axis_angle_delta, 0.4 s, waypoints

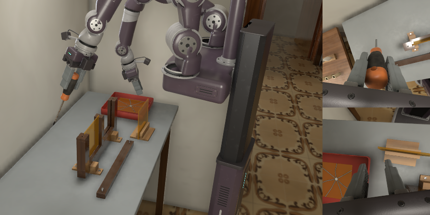R 376 -169 192, -33 -20 -92, -44 90 -4, 33. L 367 393 423, 31 21 -93, -30 -91 -30, 33. Base. Camera -326 1354 928, 32 -84 -44, -92 -39 8

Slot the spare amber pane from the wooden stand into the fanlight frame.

right position: -2.4 2.2 2.3; rotation: 0.03 -0.02 -1.00 43.9
left position: 0.0 0.0 0.0; gripper: 0.0
base: 0.0 0.0 0.0
